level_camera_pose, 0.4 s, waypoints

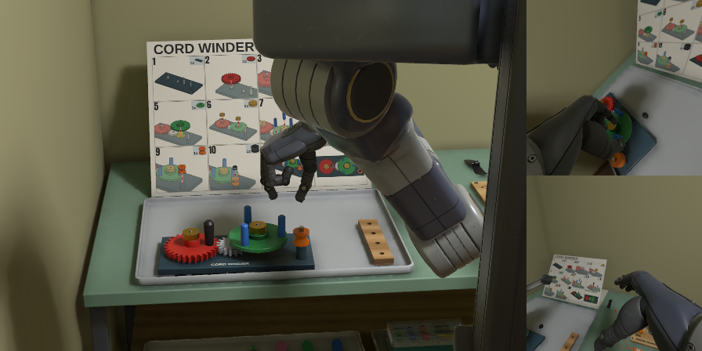R 362 410 1308, -65 72 26, -1 -35 94, 96, tips 15 -12 123, 21 106 124, 4 106 125, -13 107 122, -28 104 102. L 32 587 1285, 0 100 6, 98 2 -20, 15, tips 15 -26 125, 15 -69 126, 6 -43 74, -10 -40 66, -21 -39 59. Base. Camera 1499, 0 40 92, 100 1 0
R591602577435572526499465594096t500500500i500500500m500500500r500500500l500500500 L508647571500600506598502480015t500500500i500500500m500500500r500500500l500500500 B500500500

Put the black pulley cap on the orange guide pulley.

L503650583485596478588503454015t500501500l501500500
